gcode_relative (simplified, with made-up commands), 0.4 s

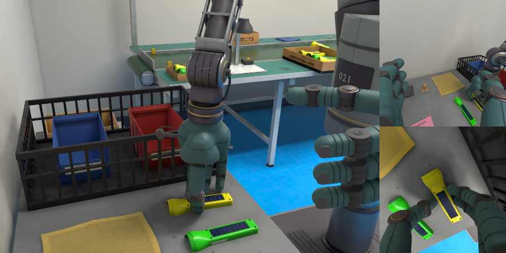R 728 133 769, 0 -3 -100, -55 -83 2, 43, tips 0 -29 232, 37 23 235, 0 42 236, -37 86 235. L 686 458 1108, 89 -44 -13, -44 -90 6, 202, tips 0 120 232, 37 -117 234, 0 -117 234, -37 -117 234. Camera 1023 835 1318, -32 -85 -41, -94 34 1

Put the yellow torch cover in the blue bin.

T1 G91 G1 X-0.1 Y0.3 Z1.0 A0.0 B0.0 C0.0 S27.1
T1 M100 (thumb) 0.0 8.5 1.1
T1 M100 (index) 0.0 -1.2 -0.5
T1 M100 (middle) 0.0 -3.6 -1.4
T2 G91 G1 X-0.1 Y0.0 Z0.0
